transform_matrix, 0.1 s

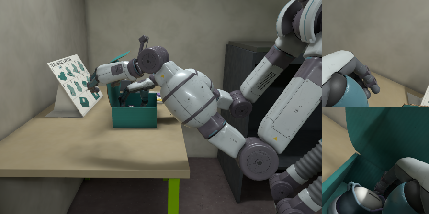R 817 -43 834, 23 5 -97, 95 21 24, 47, tips 21 24 153, 29 92 155, 5 92 155. L 845 191 1004, 49 -66 -57, -80 -60 0, 44, tips 22 -26 153, 30 -90 155, 5 -91 155. Base. Camera 441 1116 1217, 19 -94 -29, -98 -20 1
right matrix: -0.218 0.947 0.235 0.817 0.976 0.213 0.046 -0.043 -0.006 0.239 -0.971 0.834; gripper: 0.047; thumb: 0.021 0.024 0.153; index: 0.029 0.092 0.155; middle: 0.005 0.092 0.155
left matrix: 0.345 -0.802 0.488 0.845 -0.460 -0.598 -0.657 0.191 0.818 0.002 -0.575 1.004; gripper: 0.044; thumb: 0.022 -0.026 0.153; index: 0.030 -0.090 0.155; middle: 0.005 -0.091 0.155
base: 0.000 0.000 0.000

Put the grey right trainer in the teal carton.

right matrix: -0.218 0.952 0.214 0.811 0.976 0.214 0.042 -0.045 -0.006 0.218 -0.976 0.863; gripper: 0.053; thumb: 0.021 0.021 0.153; index: 0.029 0.095 0.155; middle: 0.006 0.095 0.155
left matrix: 0.343 -0.802 0.488 0.845 -0.462 -0.597 -0.656 0.191 0.818 0.000 -0.575 1.004; gripper: 0.045; thumb: 0.022 -0.025 0.153; middle: 0.006 -0.090 0.155
